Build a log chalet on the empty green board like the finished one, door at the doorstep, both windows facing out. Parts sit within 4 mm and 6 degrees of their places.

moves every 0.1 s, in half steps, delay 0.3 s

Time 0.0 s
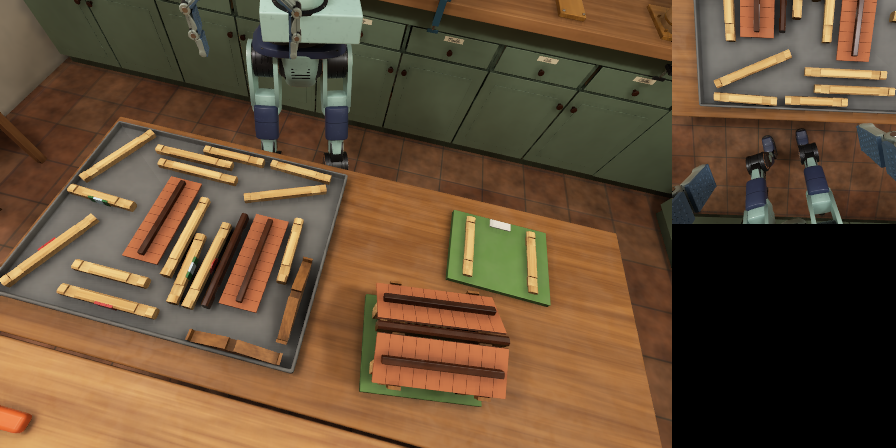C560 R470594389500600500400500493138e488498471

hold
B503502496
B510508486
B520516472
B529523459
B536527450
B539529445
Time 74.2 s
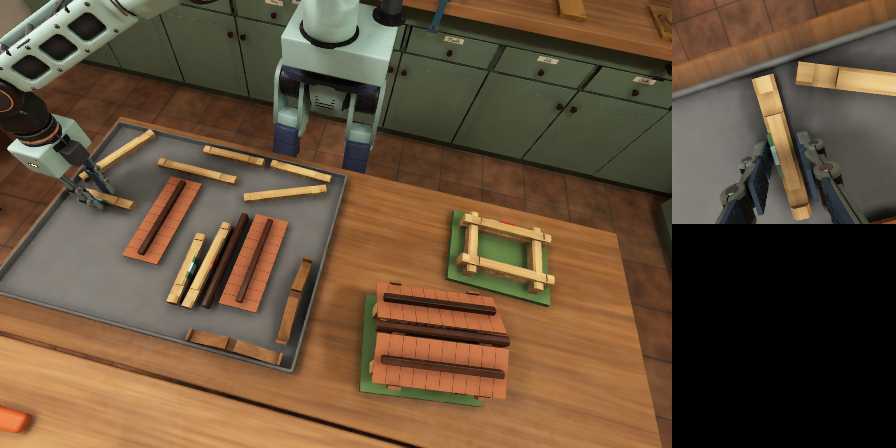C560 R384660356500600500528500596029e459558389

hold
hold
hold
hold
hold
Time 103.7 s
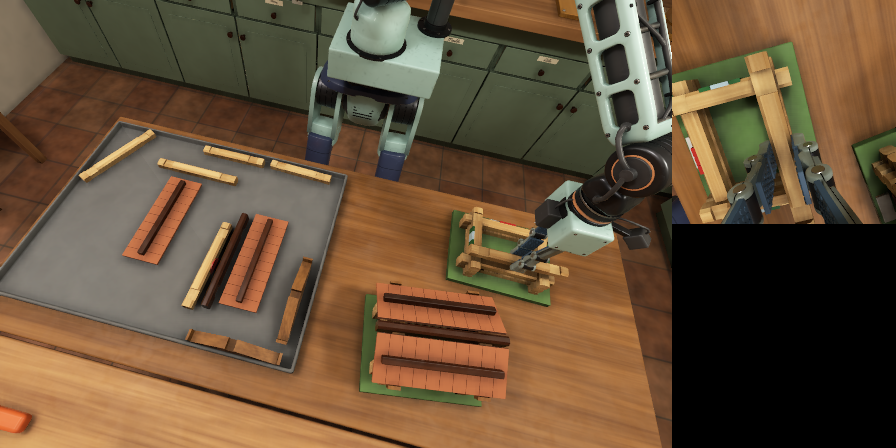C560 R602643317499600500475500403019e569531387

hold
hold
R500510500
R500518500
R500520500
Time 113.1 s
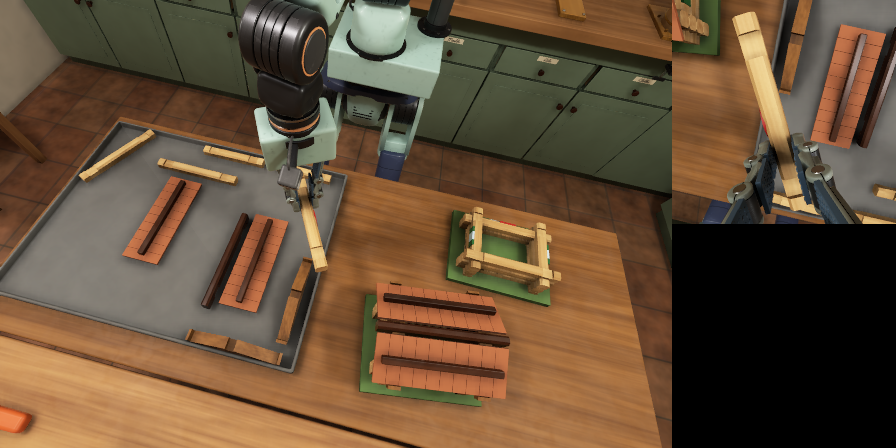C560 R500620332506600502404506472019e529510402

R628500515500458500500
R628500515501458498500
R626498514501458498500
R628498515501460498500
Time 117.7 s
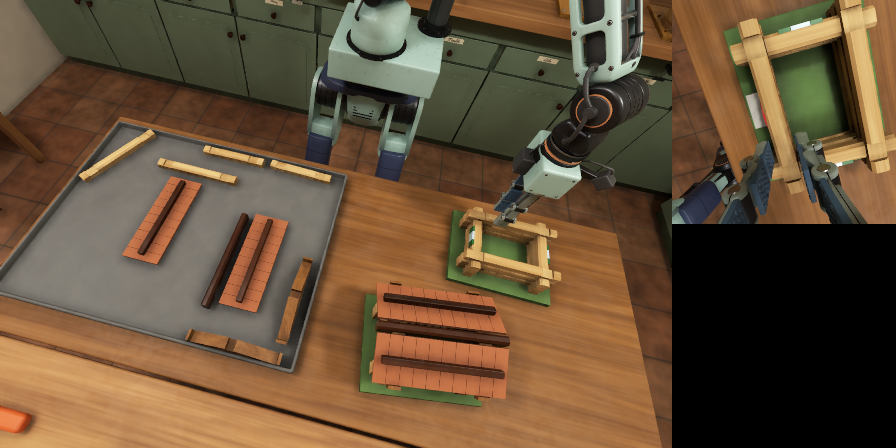C560 R599640342500600500474500403026e564515402

R377490472
R378496481
R376498487e461492501
R376500493e462494504
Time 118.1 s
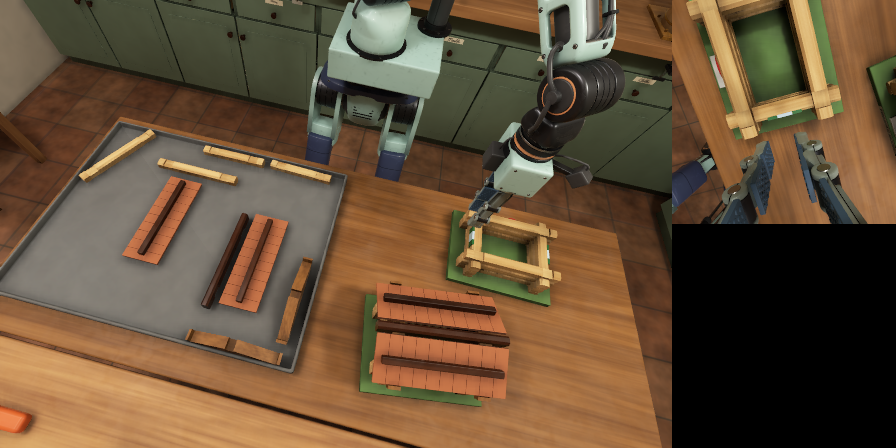C560 R578633336500600500474500403026e553511403

R377500500499498502500
R374500508
R376500515
R377500522
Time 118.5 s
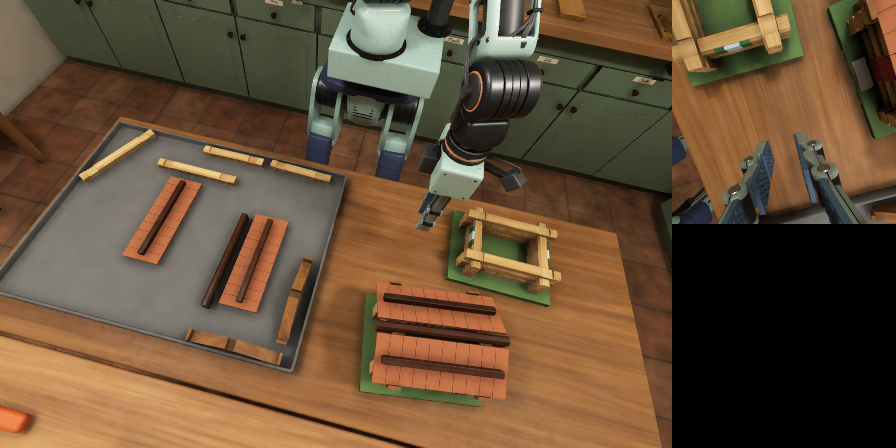C560 R551633334501600500475500403026e543509403

R379500527
R381500534
R384500542501498503500
R386500549
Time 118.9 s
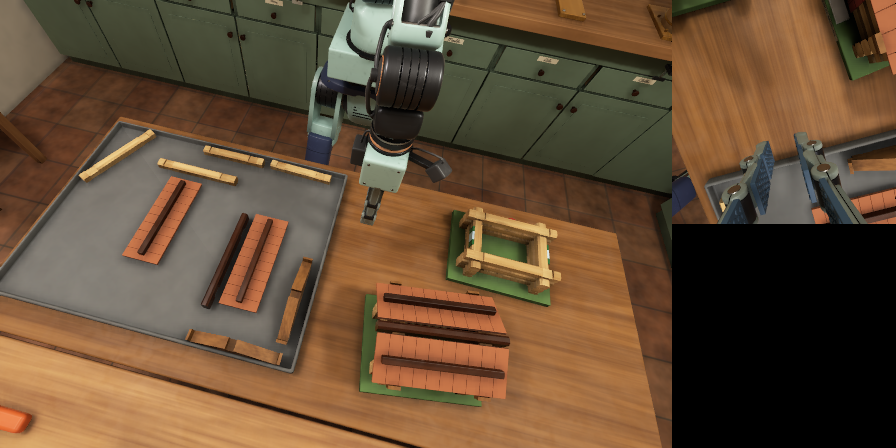C560 R524633337501600500475500403026e533508405

R389500552
R392500560
R393500567
R400498572
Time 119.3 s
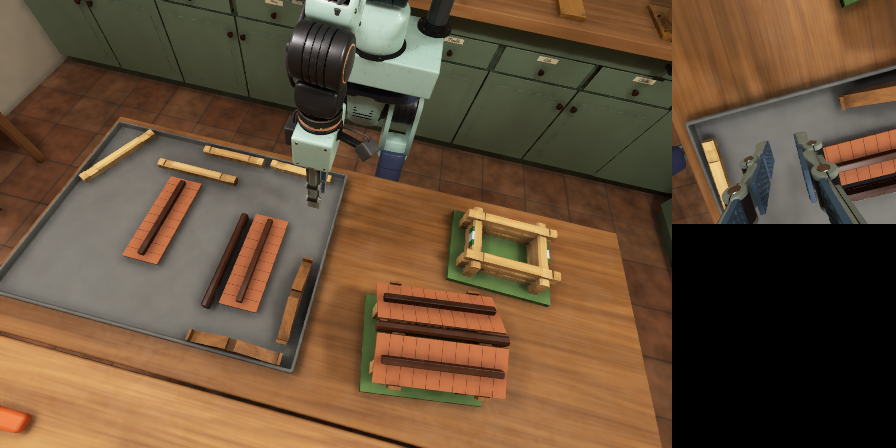C560 R499633346500600500476500403026e524506409

R404500578
R408506584500498500500e472498521
R414512586
R425524584502500501500
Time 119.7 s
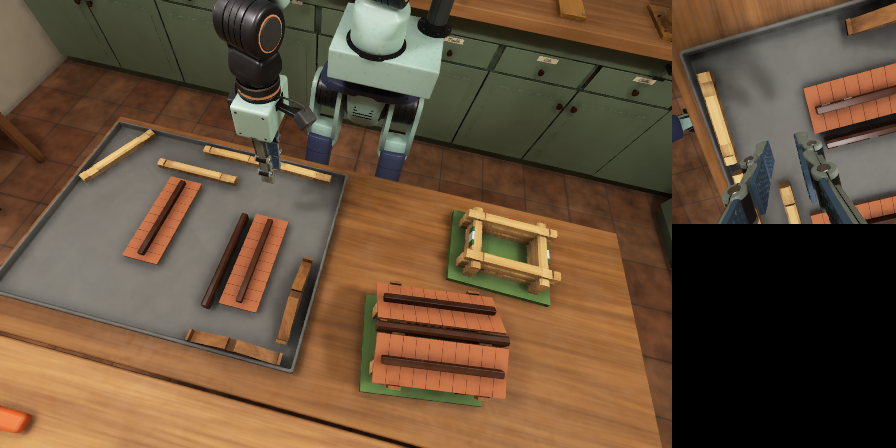C560 R476632360500600500476500403026e515505415

R438536581
R453548563
R470554544
R483556526
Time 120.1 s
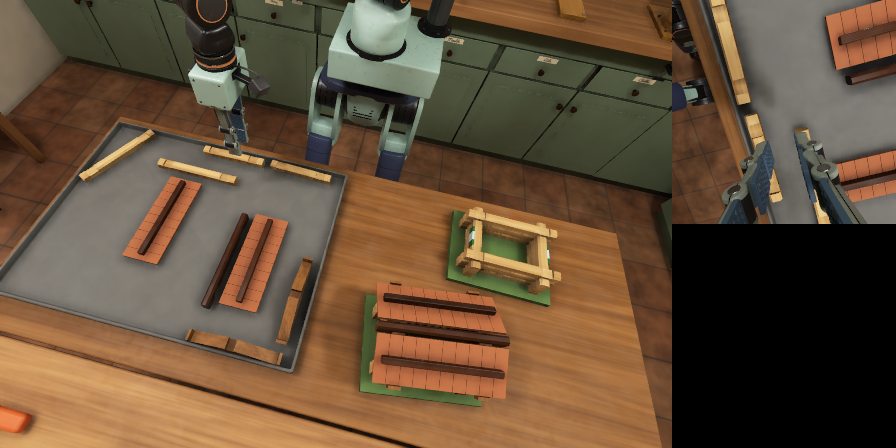C560 R458635379501600500477500403026e508506419

R493548512
R499534504
R500520500
R500510500
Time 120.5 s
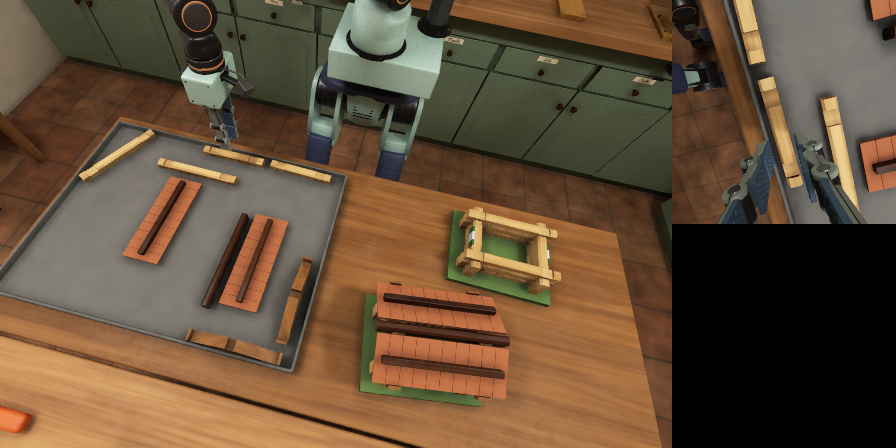C560 R451646389501600500477500403026e500510418

hold
hold
hold
R503510499
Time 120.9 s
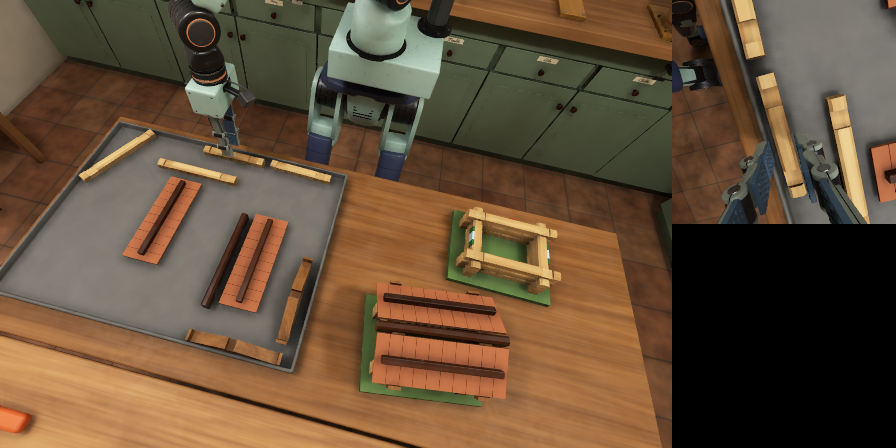C560 R451652390500600500477500403026e497512416

R503522499
R502524501
R500516500
R500508496
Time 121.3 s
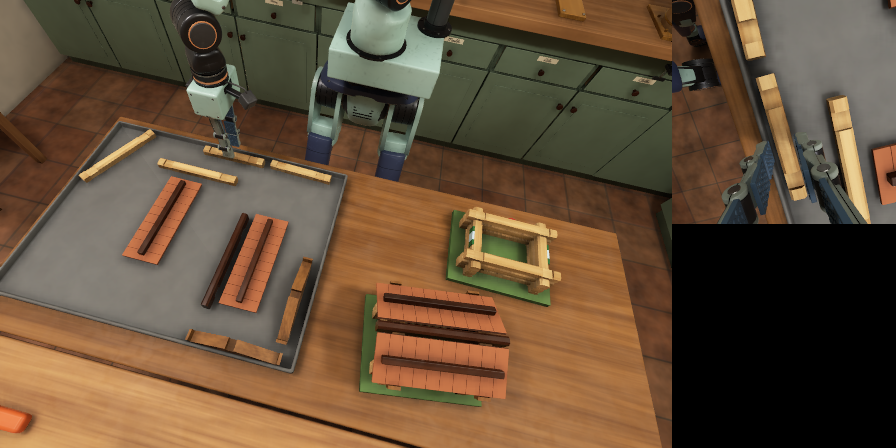C560 R451653390500600500477500403026e496512416

R496502488
R497500486
R496500488
R499500493
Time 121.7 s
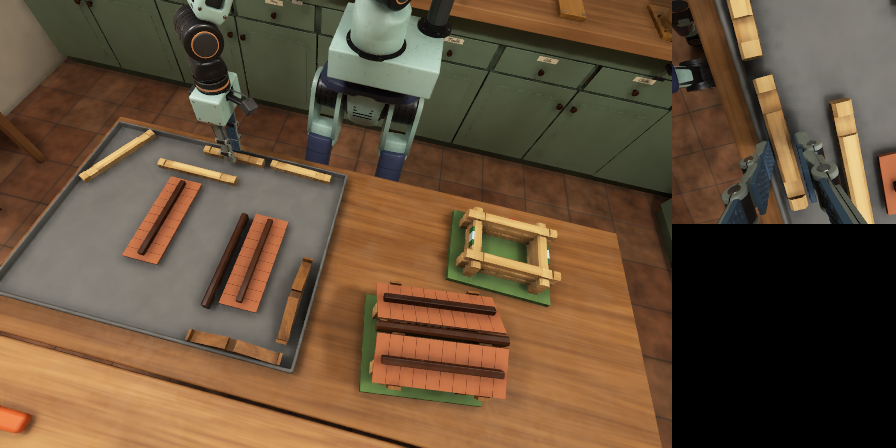C560 R451656389500600500477500403026e494514414

R499502497
R501506503
R502510505
R501516503
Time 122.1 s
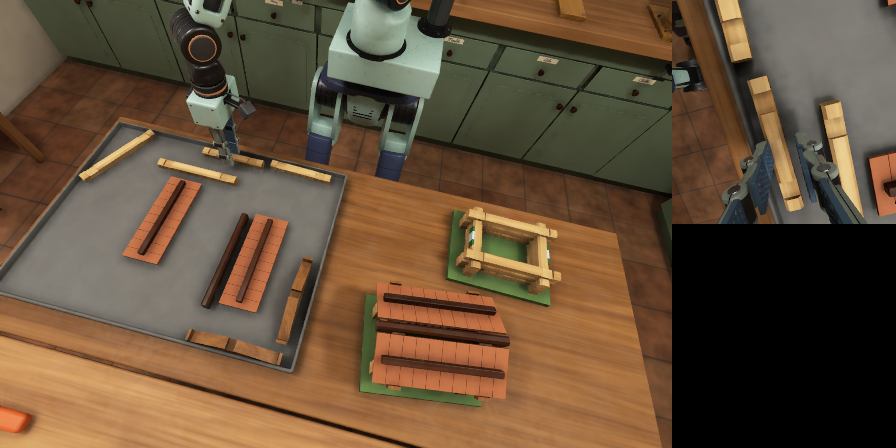C560 R450656387500600500477501403026e494515413

R502520501
R500512500
hold
R499500502
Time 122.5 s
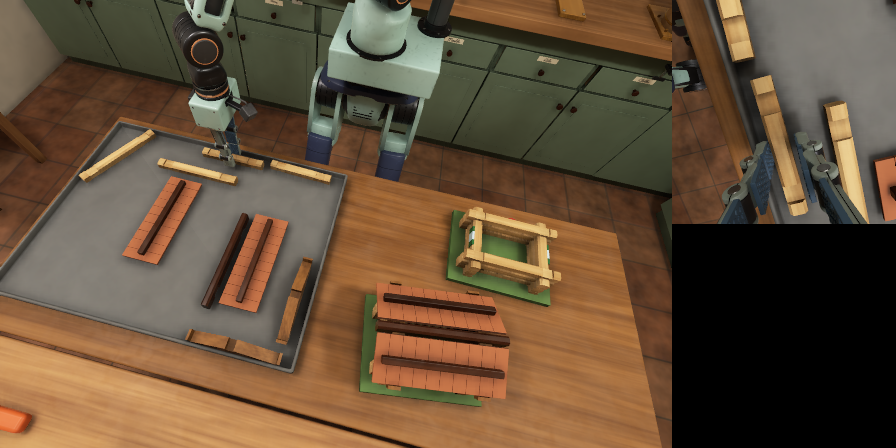C560 R451659387500600501477501403026e493516413

hold
hold
hold
R500500500500500500474
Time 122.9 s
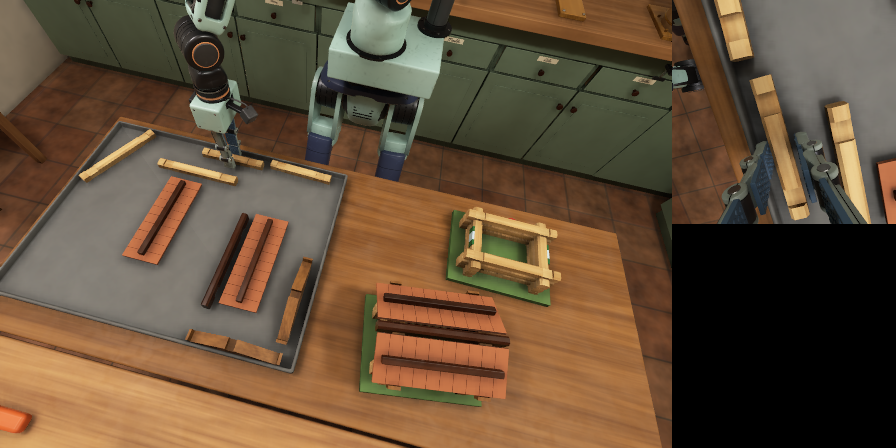C560 R450660388500600500477500403026e493516412

hold
hold
hold
hold
hold
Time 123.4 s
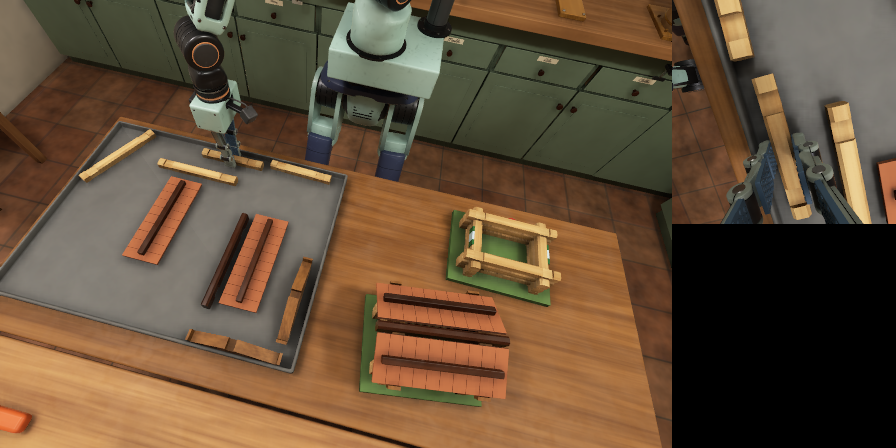C560 R450660388500600500477500403019e492516412

R500488500
R500468500
R504444500
R510424497500498500500
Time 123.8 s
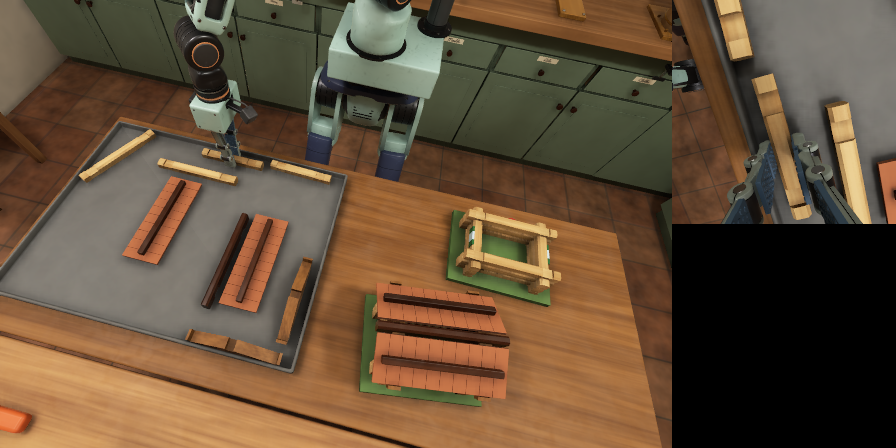C560 R450659388500600500477500403019e492516412

R525410491500492500500
R551402481500486500500
R577412470501482498500
R600434465503478499500
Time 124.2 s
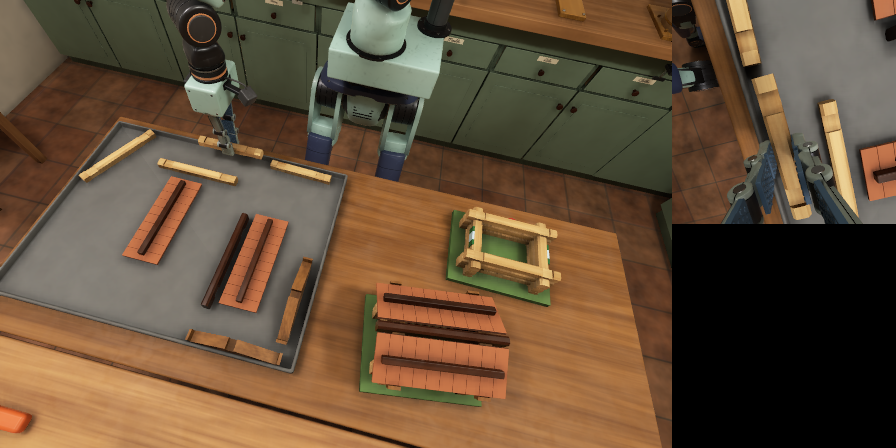C560 R452646387500600500478500402019e499510417

R611462458503474499500
R621482456501472498500
R623494457499470497500
R623498457499468497500
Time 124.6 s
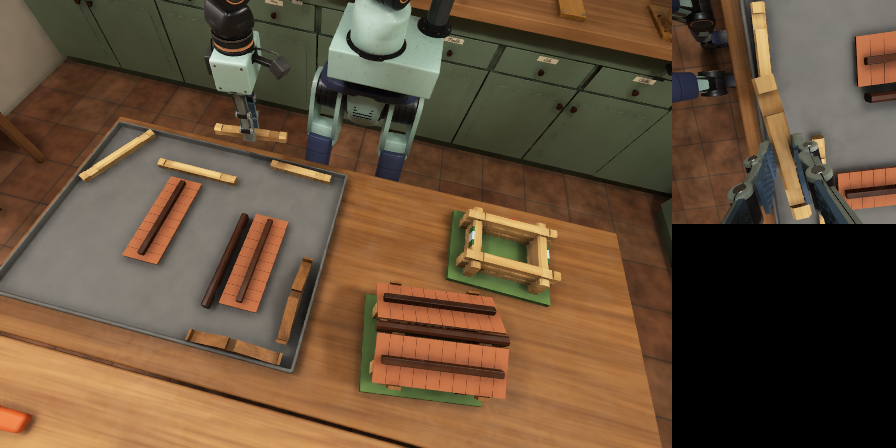C560 R470629381499600500492500400019e514501426

R624500455501466498500
R624502455501466498500
R621502456499464497500
R621500456499464497500
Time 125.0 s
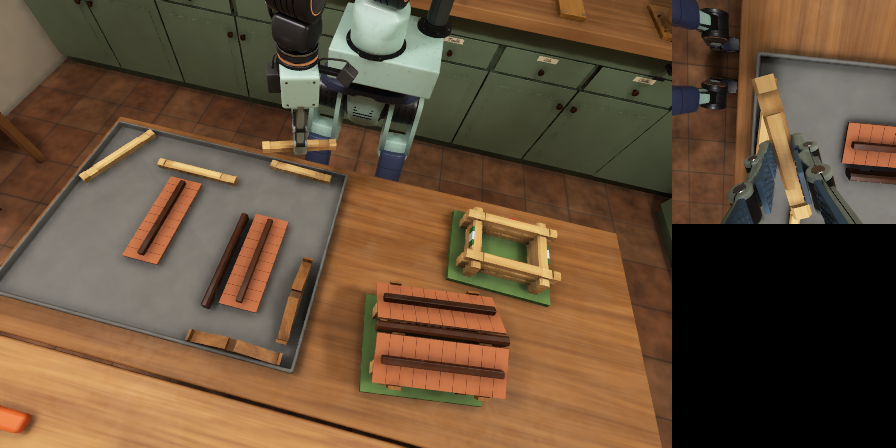C560 R496628371500600500516501401019e524499429

R624500455498464499500
R623500457498462499500e527508470
R622500459499462497500e528510464
R623500457501462498500e525514458
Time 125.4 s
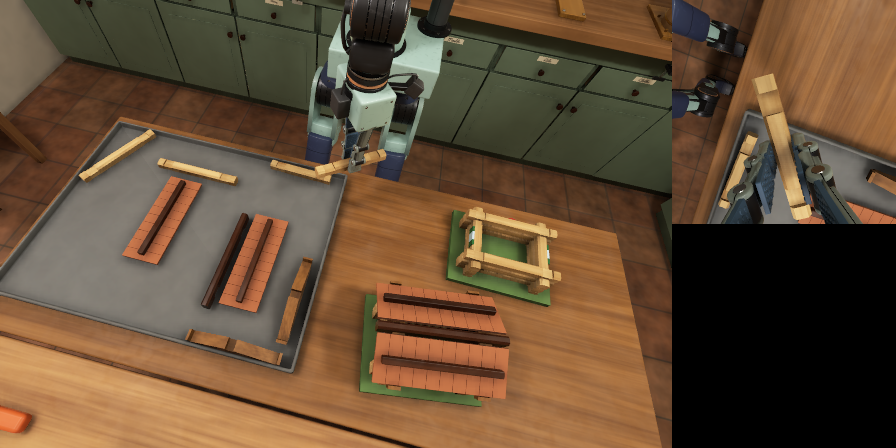C560 R522628361499600501541501409019e529499426

R624500455501464498500
R621500456499464497500
R623500457499464497500
R621500456498466499500
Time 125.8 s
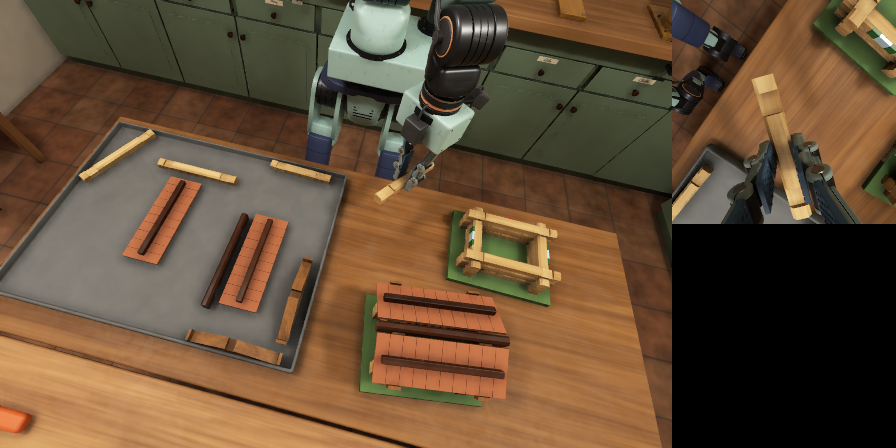C560 R549628351499600501565501424019e535501418

R621500456498468499500
R623500457499470497500
R623502457499470497500
R624504455498472499500
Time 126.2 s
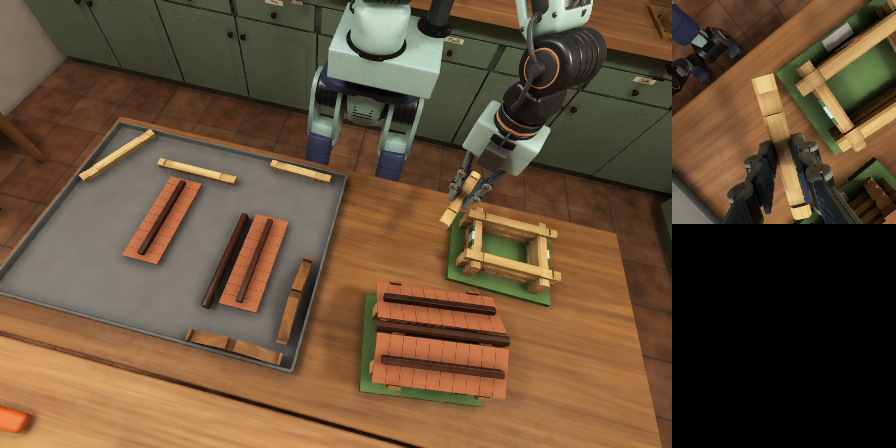C560 R575628341499600500583501444019e542507407

R616508458498476499500e564554454
R608514461499480497500
R589522467499484497500
R571532474498488499500
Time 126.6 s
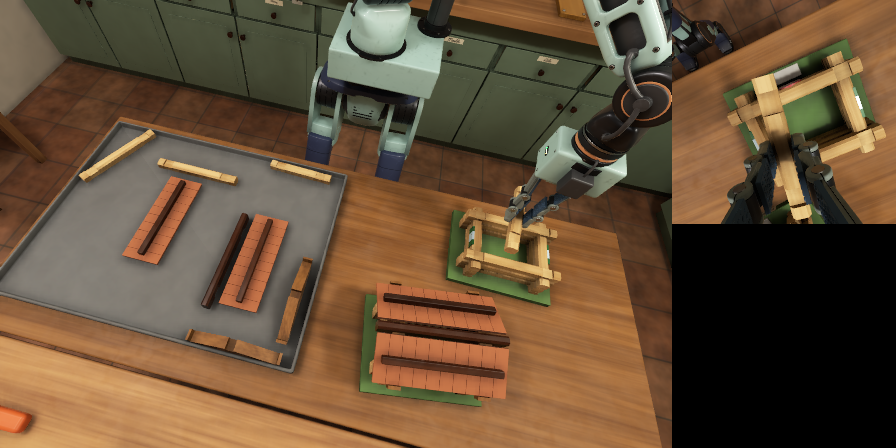C560 R602628332499600501593501463019e552517394

R548538483498492499500
R525538491
R509530495
R501520498
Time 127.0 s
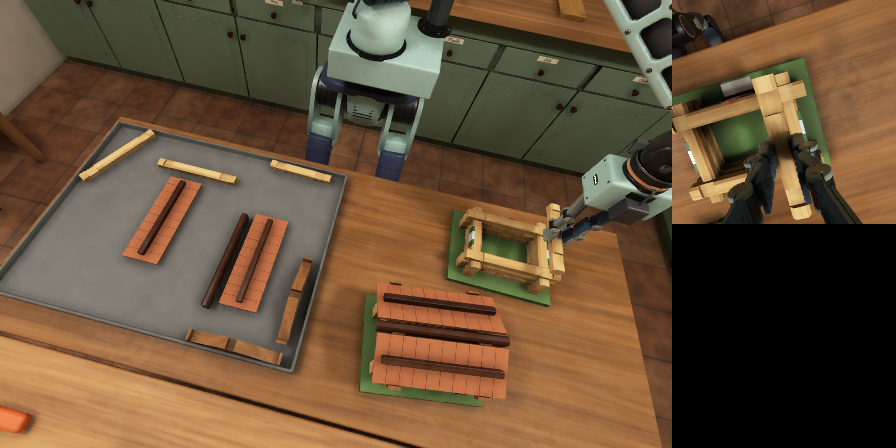C560 R620634325499600501596501474019e564530386

R500510500
hold
hold
hold
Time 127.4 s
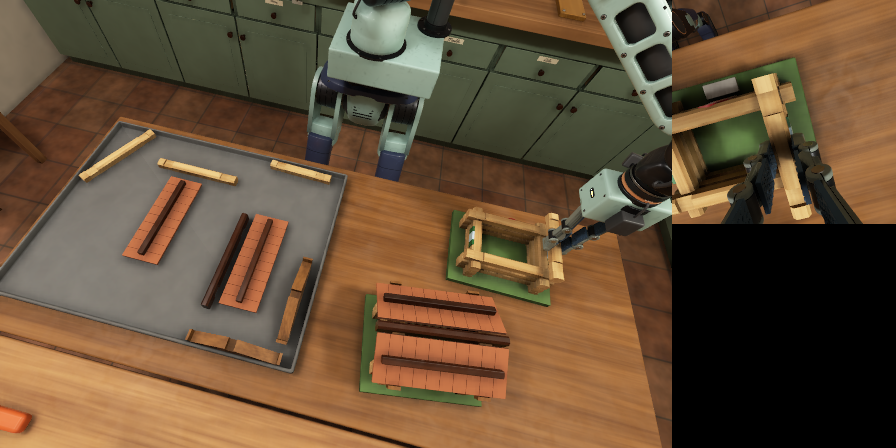C560 R622640324499600500597501474019e567535383

R500508500
R499518502
R499520502
R500514500
R500512500
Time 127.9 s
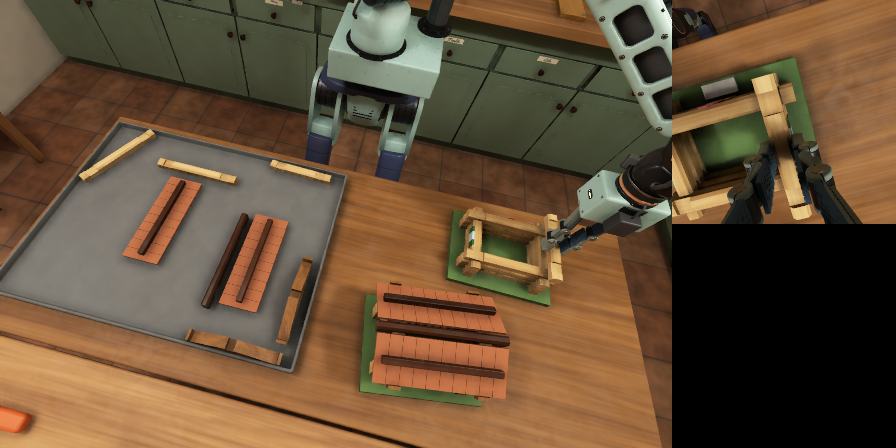C560 R622641324499600500597501474019e567535383

R500510500
R500506500
hold
hold
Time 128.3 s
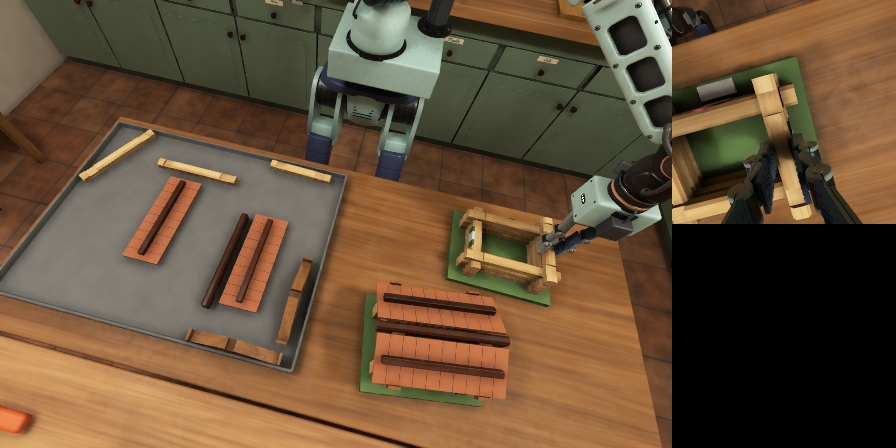C560 R622644324499600500597501474019e568536382

hold
R500500500500500500510
R500500500500500500507
hold
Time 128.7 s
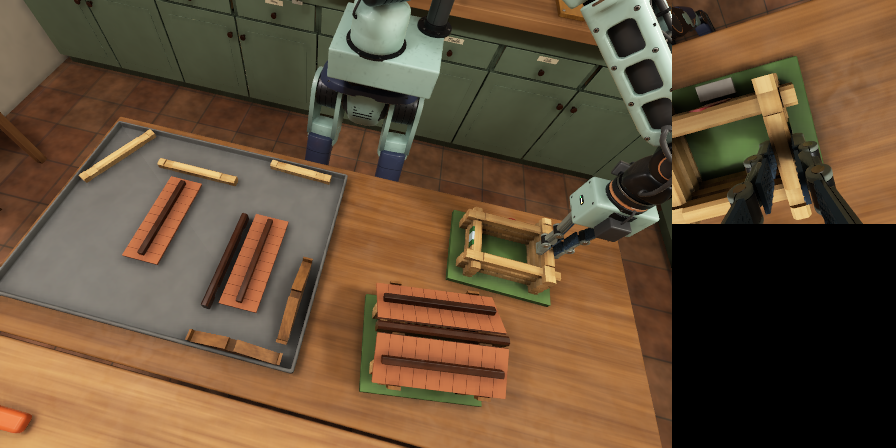C560 R622645325499600500597501474019e568537382

hold
R500488500
R500470500
R492450503500502500500
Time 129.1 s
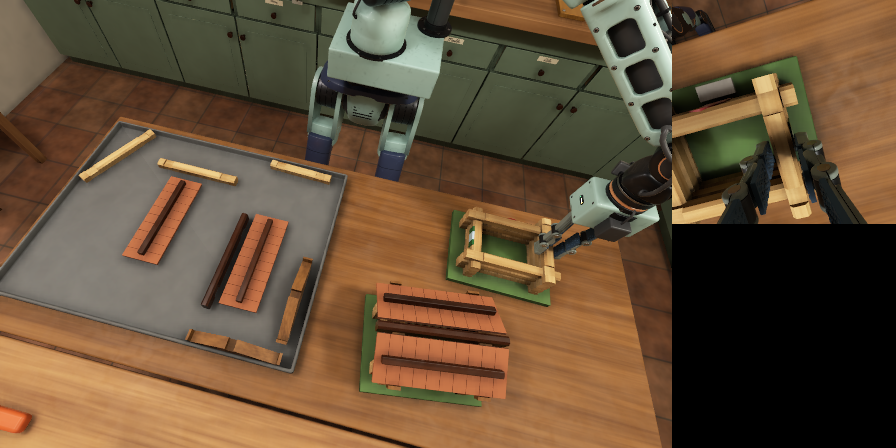C560 R622645324499600500597501474026e568537382

R474438511500506500500
R445440523500512500500
R413454534500520500500
R392470543500528500500
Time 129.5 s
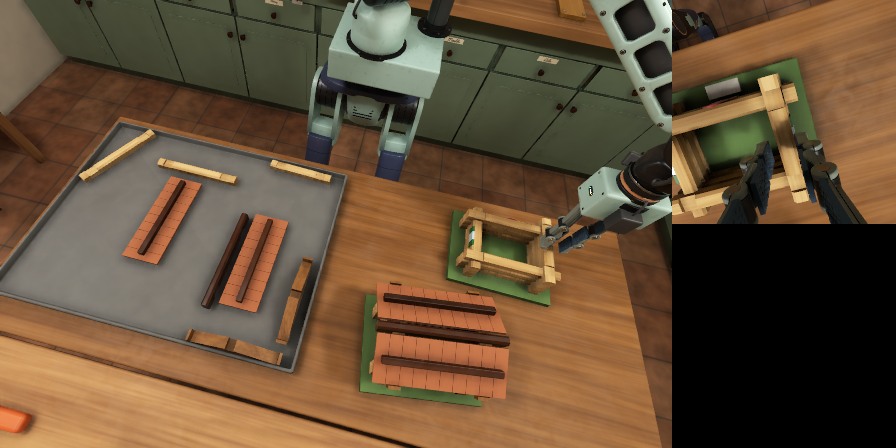C560 R621637325499600500596500473026e567534384

R386484547500534500500
R386494549502538501500
R384498548502540501500
R382500547502542501500
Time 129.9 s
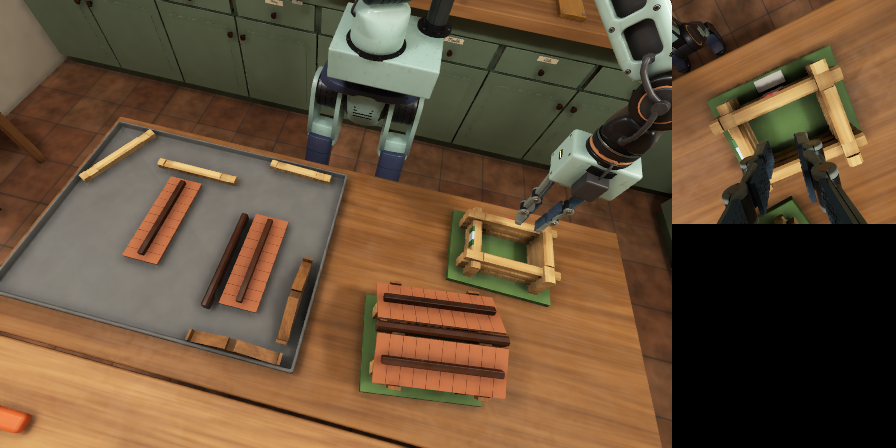C560 R602628333500600499590499457026e555519393

R384500548502544501500
R386500549502546501500
R386500549502548501500
R384500546502548501500
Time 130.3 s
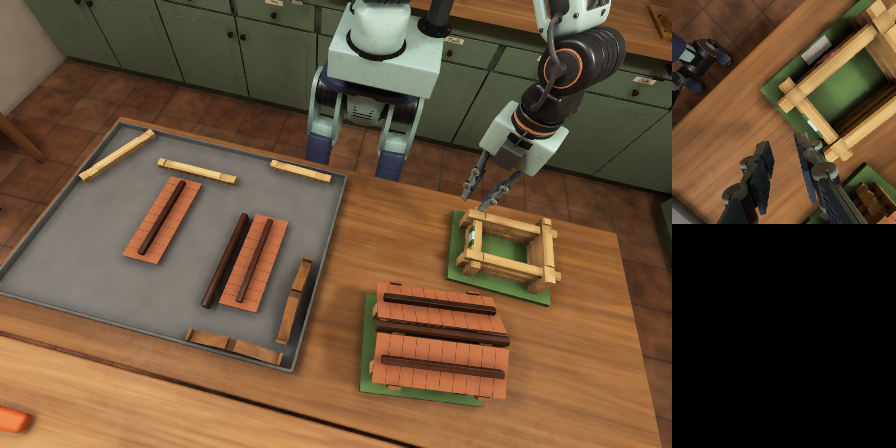C560 R576628344500600499573499432026e544507406

R384500546502548501500
R384500548502548501500
R384500548502546501500
R384500546501544503500
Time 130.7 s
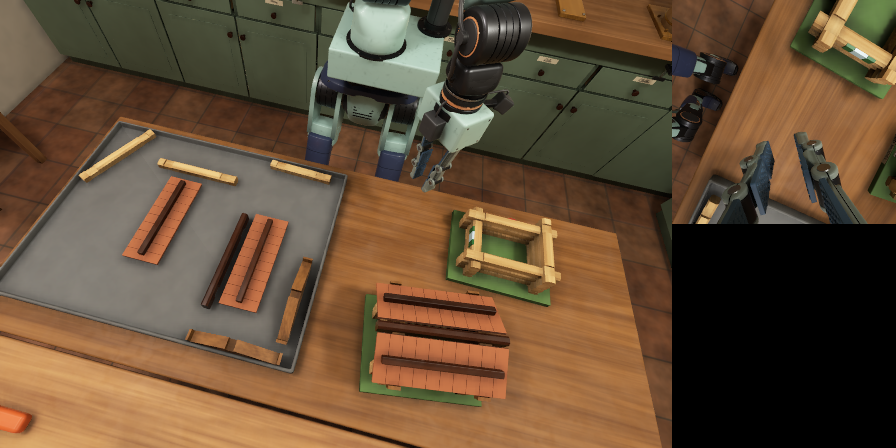C560 R552628355501600499544499410026e537501419

R384500548503544503500
R386506549502542501500
R386516547502538501500
R392530543501534503500
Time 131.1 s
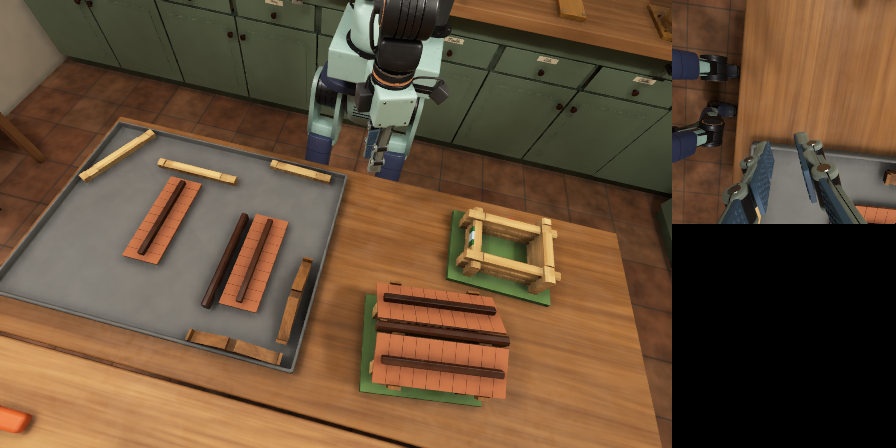C560 R526628365501600499511499401026e532498429

R405546537501528503500
R427558531501522503500e471516454
R451566521501516503500e470520445
R472564510501510503500e472524446
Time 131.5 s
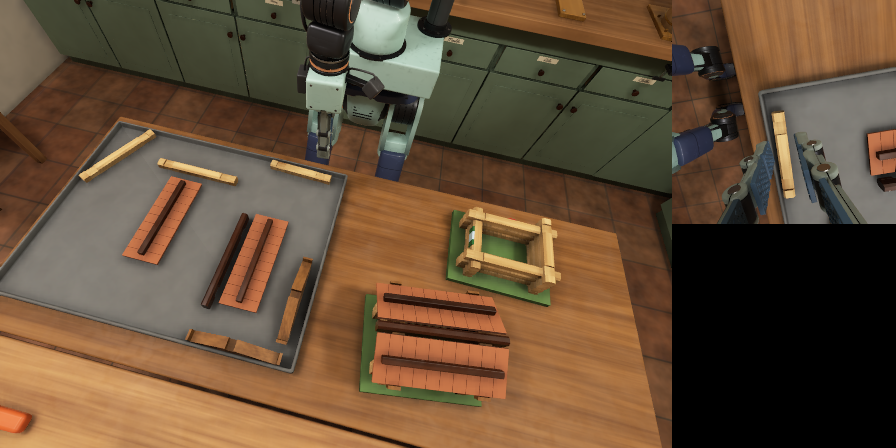C560 R503633375501600499483500401026e528498431

R485558505
R496544500
R500528500
R500514500
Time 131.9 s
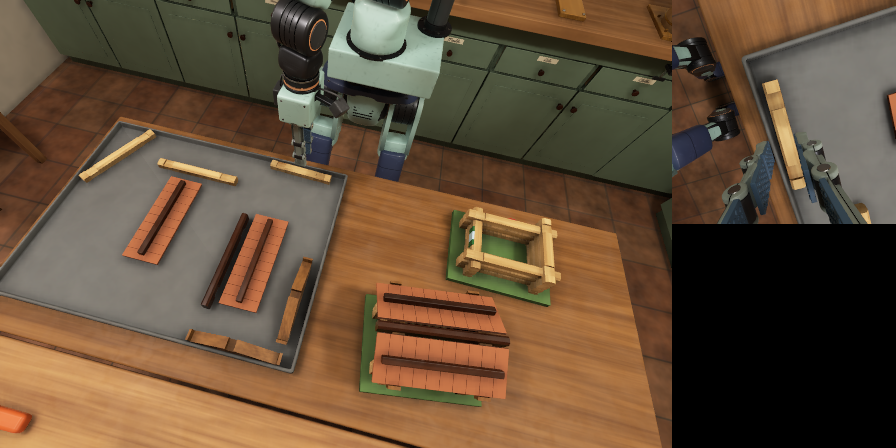C560 R493646380501600500472501404026e521502420

R500506500
hold
hold
R500512500
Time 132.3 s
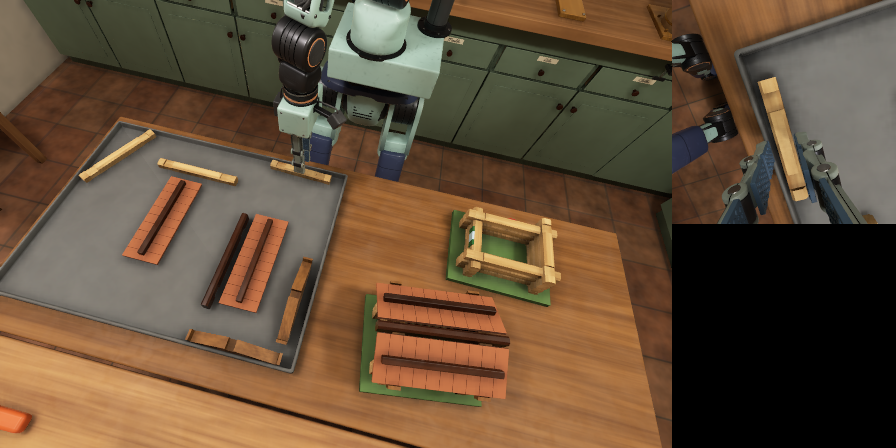C560 R493652380500600500472500404026e518505415

R501522498
R503524499
R501516498
R500508496
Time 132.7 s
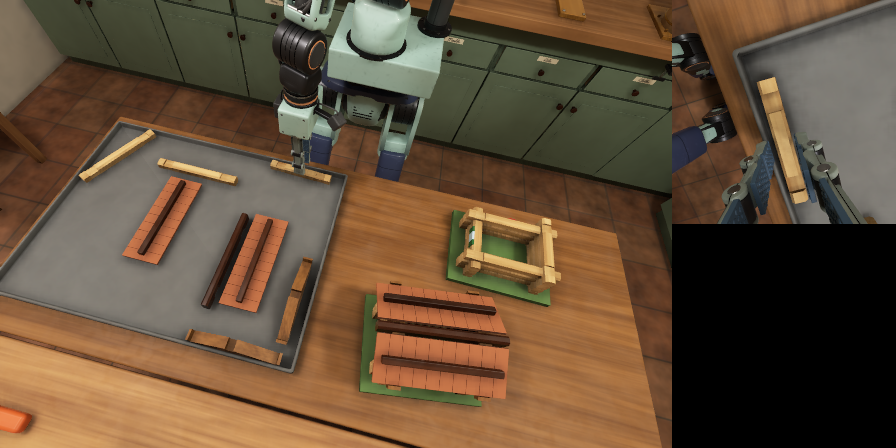C560 R493653380500600500472500404026e517505414

R496502488498500499500
R496500483
R495500485
hold
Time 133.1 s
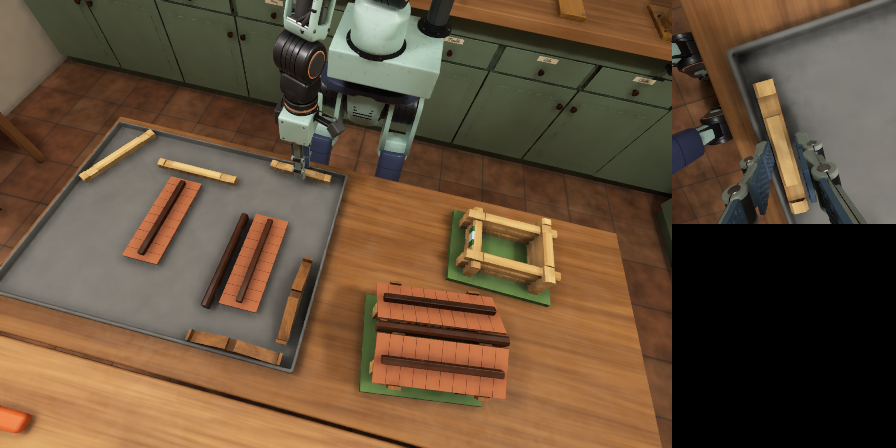C560 R493656379500600500472500404026e515507411

hold
R501504503
R502510505
R500516504
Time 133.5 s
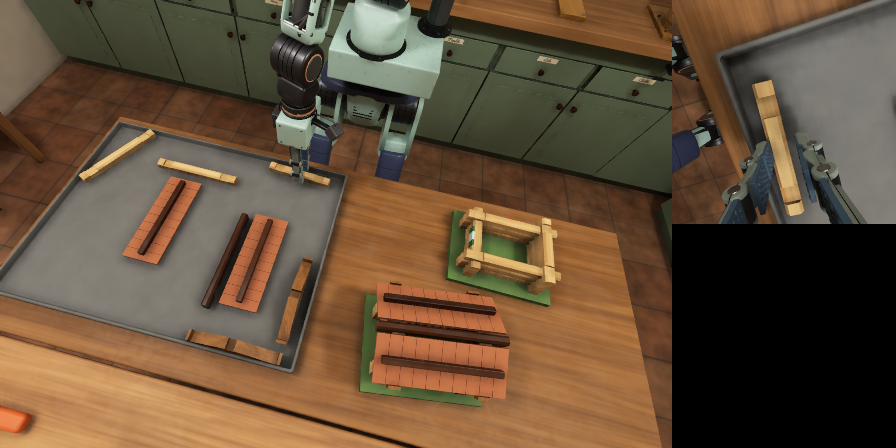C560 R492656377500600500472500404026e515508410

R500518500
R500512500
hold
hold
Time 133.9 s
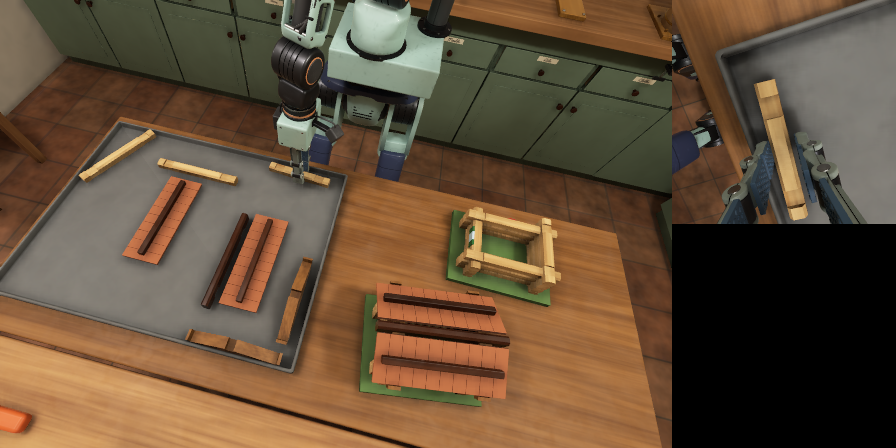C560 R493659377500600500472500404026e514509409

hold
R500500500500500500474
hold
hold
hold
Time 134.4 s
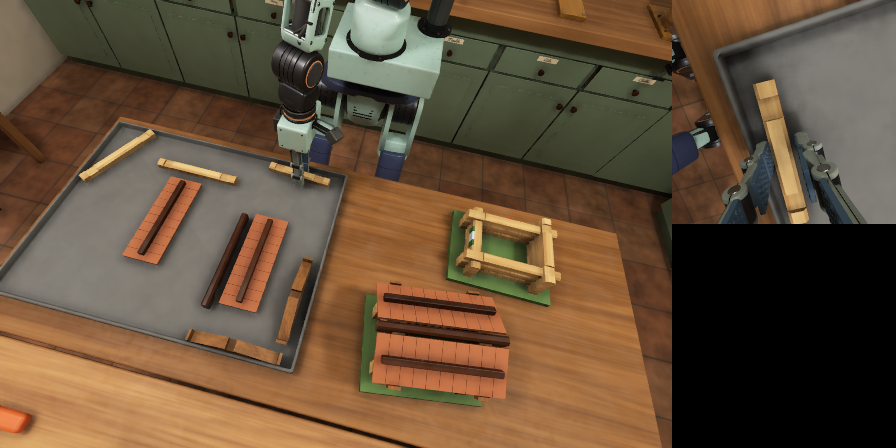C560 R493660377500600500472500404026e513510407

hold
hold
R500496500
R500480500
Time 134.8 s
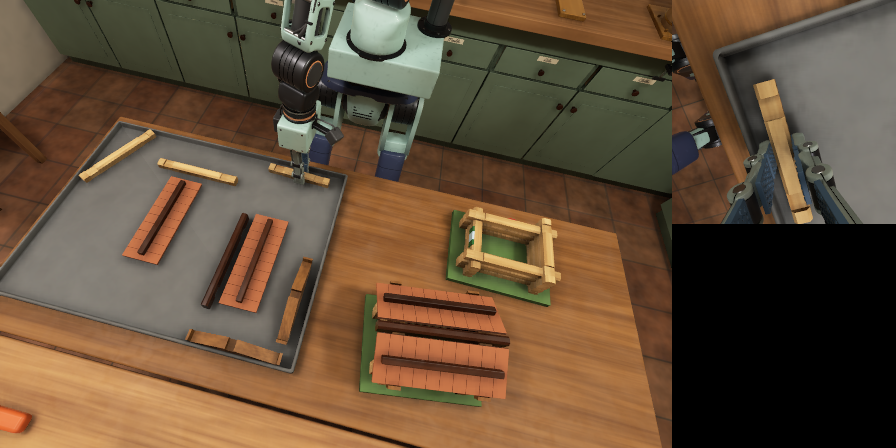C560 R493660377500600500472500404019e513510407

R502460501
R505438498500502500500
R513420494500506500500
R535408484502516501500
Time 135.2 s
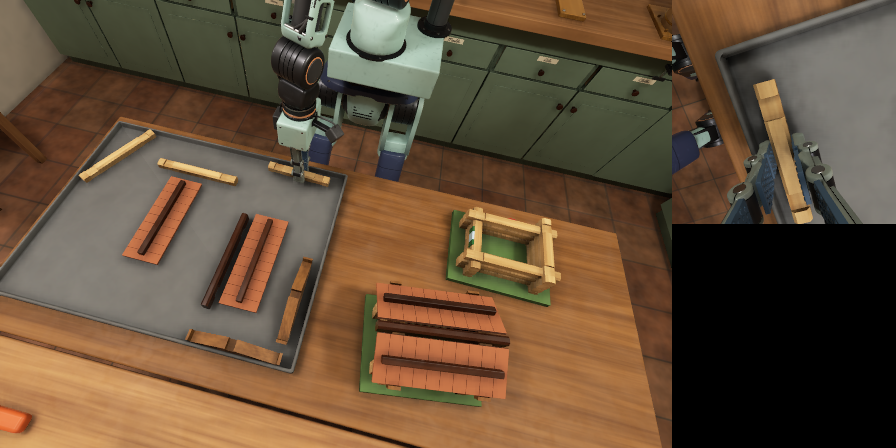C560 R493657377500600500472500404019e514509409

R555408475503528499500
R580426463501540498500
R596448454500546500500
R608470451500550500500
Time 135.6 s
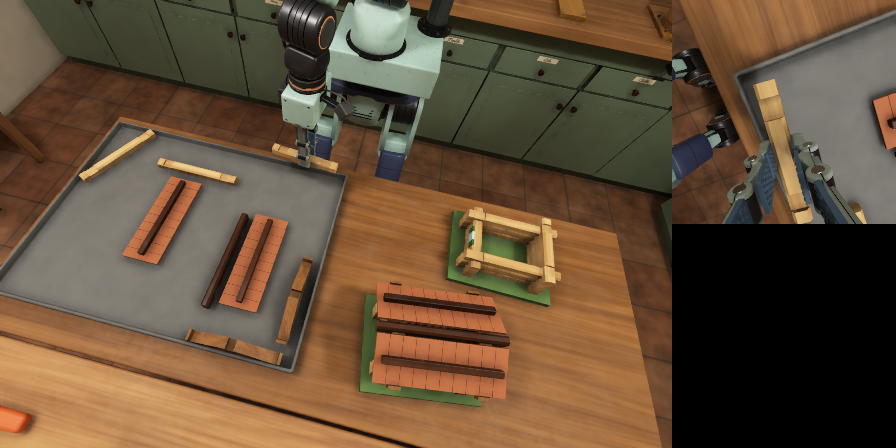C560 R498639375500600500464499407019e523501421

R611486448499552497500
R611496448499556497500
R611500448499560497500
R613500448499562497500
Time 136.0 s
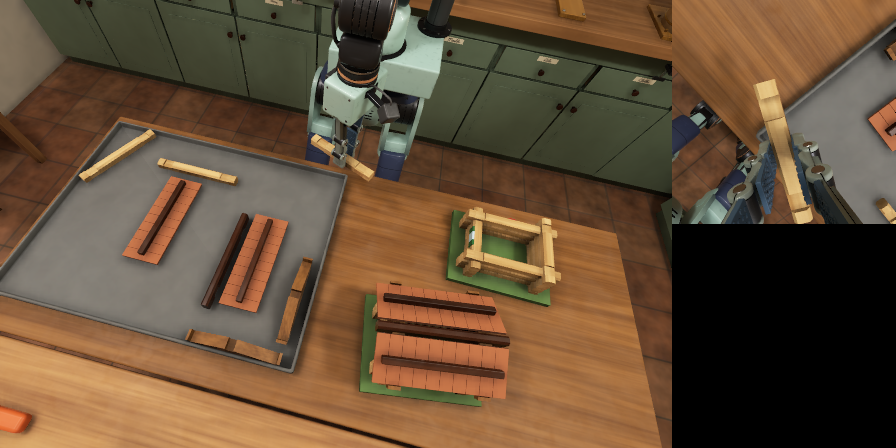C560 R519629365499600500435499424019e532498428

R613500448499560497500
R611500450498558499500e550518462
R611502450498558499500e556522462
R613502448499554497500
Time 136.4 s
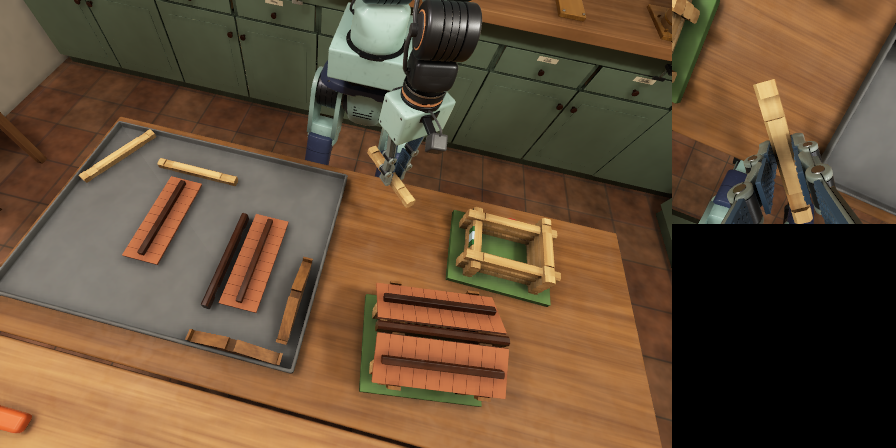C560 R542629354499600500409499459019e538500421

R611506450499550497500
R600510454498542499500
R590516458498534499500
R572524466499526497500
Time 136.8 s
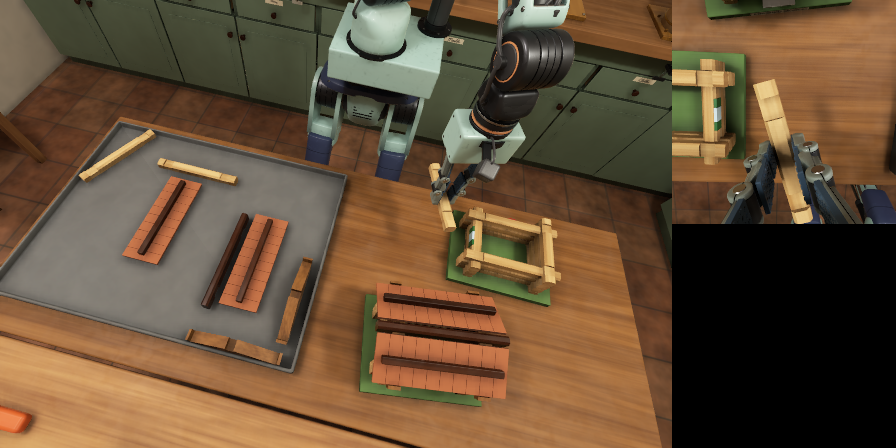C560 R567629342499600500400499499019e550505412

R555532475499518497500
R534536486498510499500
R516534491
R504524495
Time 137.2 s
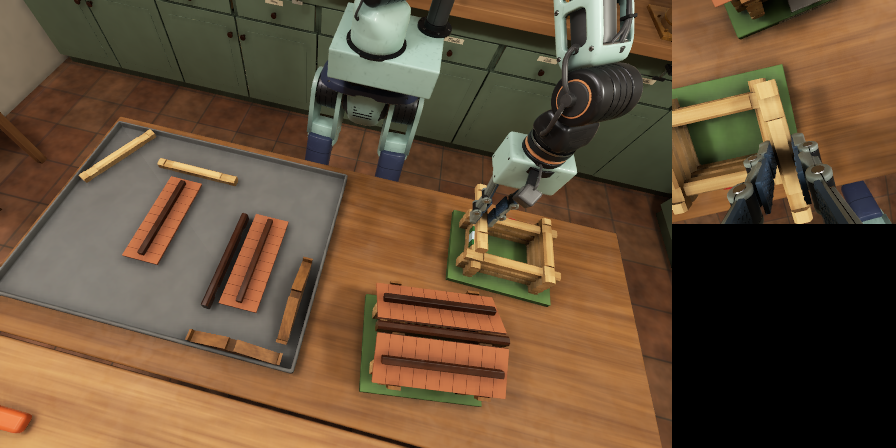C560 R584633334499600500403499523019e561513403

R500514500
hold
hold
hold
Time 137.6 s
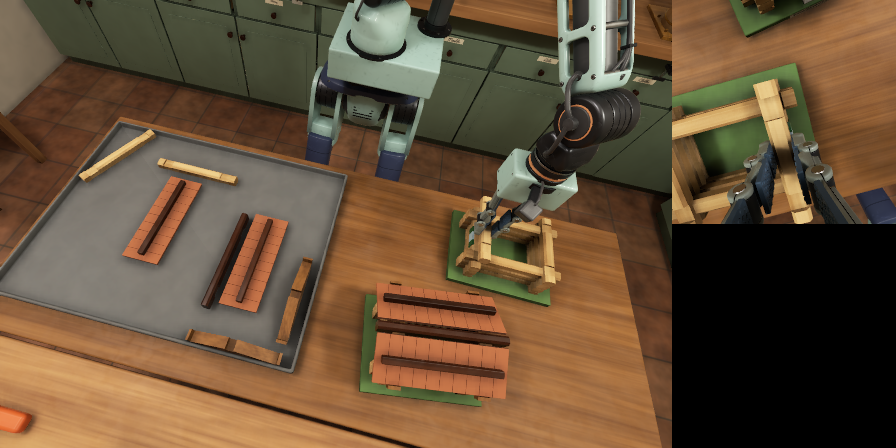C560 R588640332499600499403499526019e565517399

R499510497501500498500
R499518497
R498518499
R499514502
R500512500
